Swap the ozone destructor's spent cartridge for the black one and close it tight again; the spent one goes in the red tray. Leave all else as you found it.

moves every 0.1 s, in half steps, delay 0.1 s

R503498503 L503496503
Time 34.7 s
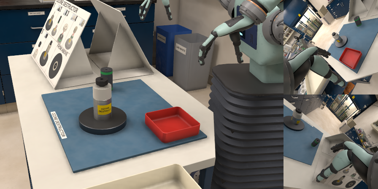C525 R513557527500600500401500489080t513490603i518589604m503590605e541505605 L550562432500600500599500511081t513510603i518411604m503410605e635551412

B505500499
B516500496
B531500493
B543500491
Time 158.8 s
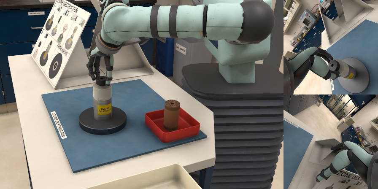C525 R478557530500600500400500494080t513490603i518589604m503590605e509505606 L473583447500600500566500425041t513488604i518434605m503434606e558534414

hold
Lt500495500i500505500m500506500
hold
Lt500495500i500505500m500506500
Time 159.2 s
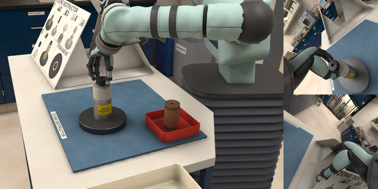C525 R478557530500600500400500494080t513490603i518589604m503590605e509505606 L474583447500600500565500424039t513487604i518435605m503435606e559534414

Lt500496500i500506500m500506500
Lt500501500i500506500m500506500
Li500503500m500501500
Lt500492499i500504499m500503499
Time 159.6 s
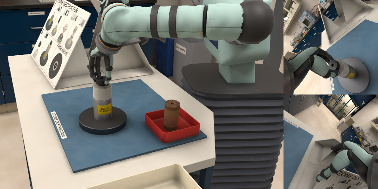C525 R478557530500600500400500494080t513490603i518589604m503590605e509505606 L473583447500600500565500424030t513484605i518441606m503442606e558534414

Lt501483497i500508498m500504498
Lt502478494i499512496m501507497
Lt501483496i499510497m501506498
L501496501499524499500t501487497i499509497m501505498
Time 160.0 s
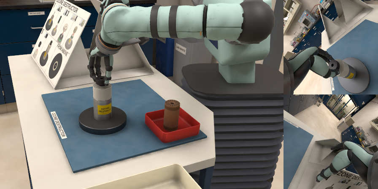C525 R478557530500600500400500494080t513490603i518589604m503590605e509505606 L474583447500600500565500424027t513482604i518442606m503443606e559534414

L501496501499568499500m500505498
L501498501500598500500t500487497
L501498501500606500500t499485497i500510498m500506498e413512538
L501496501500606500500t499483496i500512497m500506498
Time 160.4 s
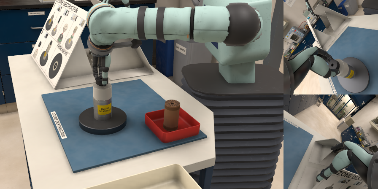C525 R478557530500600500400500494080t513490603i518589604m503590605e509505606 L474584447500600500517500401027t514482604i517442605m503443605e545537418

L503496503500608500500t499481495i500513497m501507498
L503496503497608500500t499482495i499514496m501508497
L500496503497606500500
L500496503499606499500
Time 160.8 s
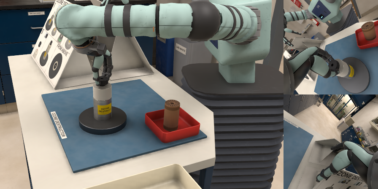C525 R478557530500600500400500494080t513490603i518589604m503590605e510505606 L474584447500600501448500414026t513481604i518442605m503442605e532536427

L502496504497608500500
L502496504499608501500
L500496503497608500500
L500496503497608500500
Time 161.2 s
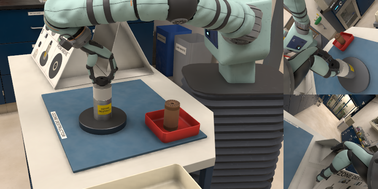C525 R478557530500600500400500494080t513490603i518589604m503590605e510505606 L474584447500600501402500478027t514481604i517442605m503442605e521528440

L502496504497608500500
L502496504499608501500
L500496503499610501500
L500496503499610501500
